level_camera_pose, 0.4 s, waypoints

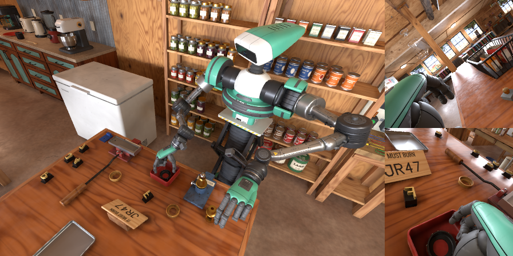R -93 752 597, 3 94 -33, -100 0 -9, 49, tips 15 3 124, 15 90 125, 6 43 74, -10 40 66, -22 40 59. L 123 552 271, -34 81 -47, 49 58 65, 46, tips 15 -16 124, 24 -77 125, 6 -77 125, -10 -40 66, -22 -39 59. Base. Camera 794, 4 62 78, 100 -6 0
R477688399503594467400500491049t500500500i500500500m500500500r500500500l500500500 L531638318466581453549558565046t500500500i500500500m500500500r500500500l500500500 B500500500

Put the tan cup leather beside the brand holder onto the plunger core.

R466679400497592462400499505049t500499500r500501500
